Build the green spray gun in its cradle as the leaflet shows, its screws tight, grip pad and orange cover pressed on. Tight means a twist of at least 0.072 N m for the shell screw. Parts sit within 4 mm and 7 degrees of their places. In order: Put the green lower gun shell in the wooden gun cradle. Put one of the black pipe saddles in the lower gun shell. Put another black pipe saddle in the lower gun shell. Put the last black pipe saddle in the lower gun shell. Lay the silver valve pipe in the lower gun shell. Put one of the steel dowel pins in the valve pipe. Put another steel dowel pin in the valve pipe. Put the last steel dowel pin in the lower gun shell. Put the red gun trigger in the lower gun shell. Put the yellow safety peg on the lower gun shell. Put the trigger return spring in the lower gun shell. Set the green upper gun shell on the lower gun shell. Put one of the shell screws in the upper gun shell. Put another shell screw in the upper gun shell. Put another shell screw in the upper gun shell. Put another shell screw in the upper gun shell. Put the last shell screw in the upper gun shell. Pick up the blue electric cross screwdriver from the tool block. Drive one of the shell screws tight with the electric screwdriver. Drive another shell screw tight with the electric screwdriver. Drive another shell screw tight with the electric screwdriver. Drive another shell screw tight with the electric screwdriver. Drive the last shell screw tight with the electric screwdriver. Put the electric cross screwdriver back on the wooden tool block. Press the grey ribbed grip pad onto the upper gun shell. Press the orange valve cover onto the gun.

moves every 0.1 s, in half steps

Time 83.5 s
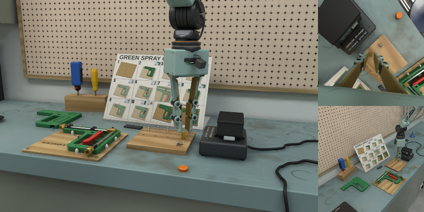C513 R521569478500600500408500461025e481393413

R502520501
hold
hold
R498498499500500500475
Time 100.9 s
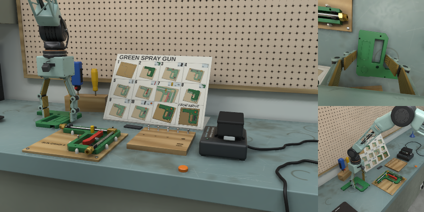C513 R399579537500600500404500529118e404418447

R500500500500500500460
R500500500500500500460
R500500500500500500460
R500500500500500500490
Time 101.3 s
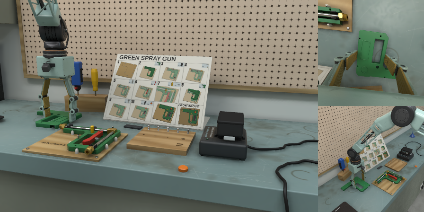C513 R399579537500600500404500529107e404418447

R500500500500500500490
R500500500500500500490
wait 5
R500480500
R503458497
R513434482
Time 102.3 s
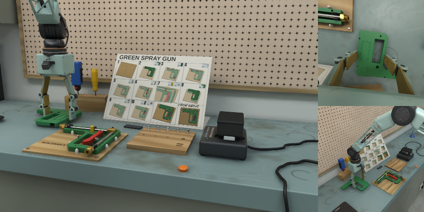C513 R399575537500600500404500529107e404415446

R528430466500498500500
R547446443
R560470425
R568490416
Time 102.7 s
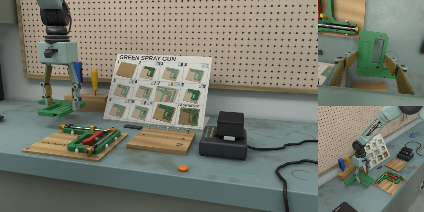C513 R407565526500600502404499528107e409401438

R570492415
R570492415496498499500
R570494415
R570492415
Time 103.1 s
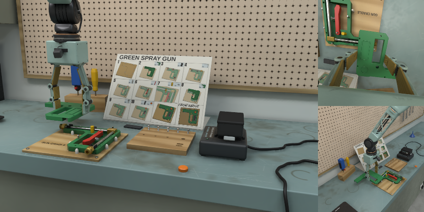C513 R421563509499600502404499527107e418390430

R570492415
R570494415
R570494415
R568494416496498499500
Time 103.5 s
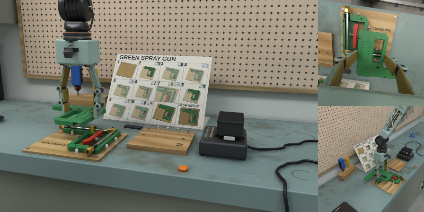C513 R435562492499600502404499527107e428381422

R568494416
R563502422
R552512434
R533520460
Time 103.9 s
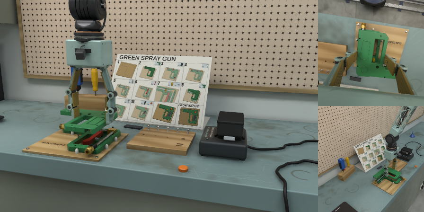C513 R448562476499600501403498526107e437376416

R513526482
R503520500
R500508503
hold
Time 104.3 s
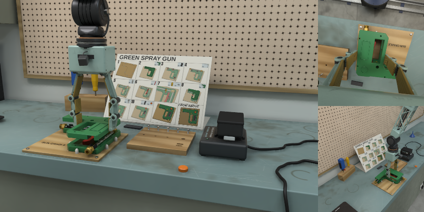C513 R450566474500600499403500526107e438378418

hold
hold
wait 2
R500502500
R500508500
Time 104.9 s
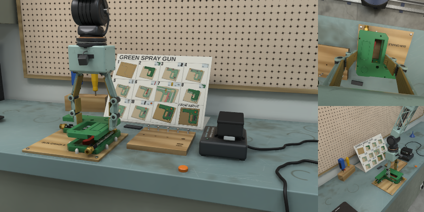C513 R450566474500600500403500526107e438378418

R500518500
R500528500
R500532500
R500530500
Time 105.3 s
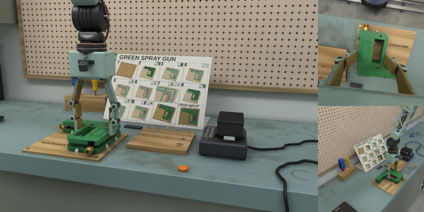C513 R450571474500600500403500526107e438382421

R500516500
hold
hold
R500502500501500498500
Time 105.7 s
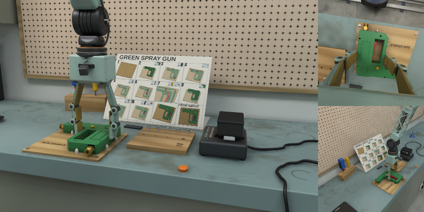C513 R450573474499600500403500526107e439383422

hold
hold
hold
hold
